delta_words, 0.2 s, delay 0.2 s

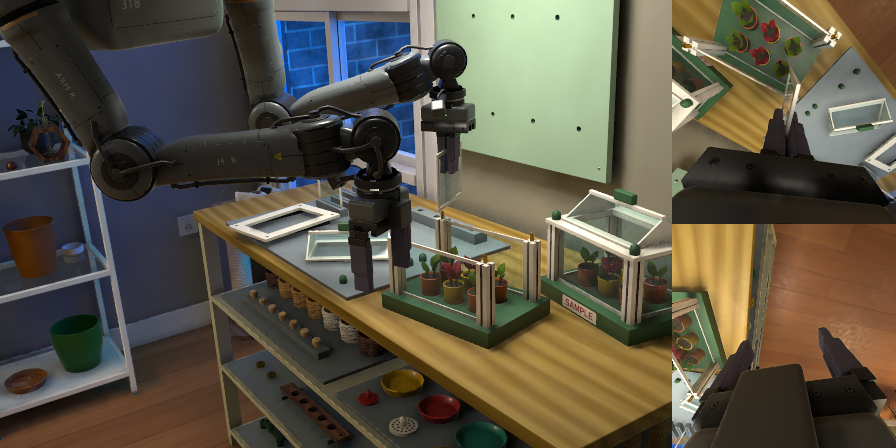R 40 433 1039, 0 100 0, -59 0 -81, 94. L 196 380 1421, -1 100 0, -86 -1 50, 7. Base. Camera 643, -2 32 95, 100 7 0

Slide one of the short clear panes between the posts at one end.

R right 0 L right 39 up 15 near 96 cw 10 close 7 B500500500
